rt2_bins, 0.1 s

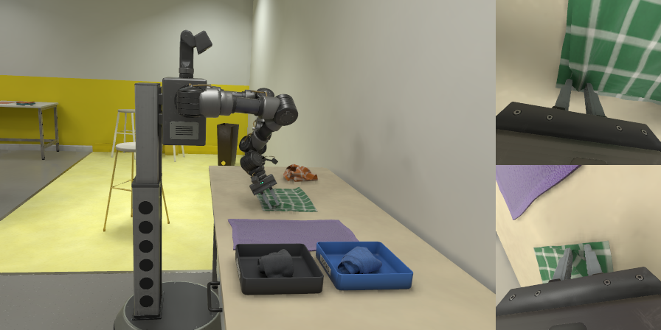R 427 -209 846, 47 -28 -84, -86 6 -50, 24. L 407 81 838, 0 0 -100, -7 -100 0, 24. Base. Camera 56 -1819 1385, 15 96 -22, 99 -14 5

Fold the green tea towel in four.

0 127 128 128 128 128 128 200 128 129 128 128 128 128 180 128 128 128
